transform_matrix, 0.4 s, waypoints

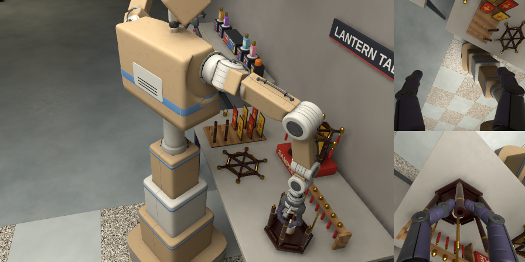R 81 -607 181, -1 0 -100, -16 99 0, 11, tips 0 -14 146, 0 14 146. L 353 280 571, 0 0 -100, 0 -100 0, 126, tips 0 75 146, 0 -74 147. Base. Camera -711 -919 1231, 54 57 -62, 74 -67 2
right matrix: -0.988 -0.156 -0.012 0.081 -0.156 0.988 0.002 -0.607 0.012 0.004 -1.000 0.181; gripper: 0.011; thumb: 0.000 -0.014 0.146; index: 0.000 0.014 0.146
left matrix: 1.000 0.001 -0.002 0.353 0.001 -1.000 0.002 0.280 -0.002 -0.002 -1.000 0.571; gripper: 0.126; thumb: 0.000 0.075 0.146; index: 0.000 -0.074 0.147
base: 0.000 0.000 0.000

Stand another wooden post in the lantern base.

right matrix: -0.989 -0.146 -0.004 0.081 -0.146 0.989 -0.002 -0.606 0.004 -0.001 -1.000 0.150; gripper: 0.000; thumb: 0.000 -0.004 0.141; index: 0.000 -0.001 0.140
left matrix: 1.000 0.001 -0.001 0.352 0.001 -1.000 0.001 0.280 -0.001 -0.001 -1.000 0.571
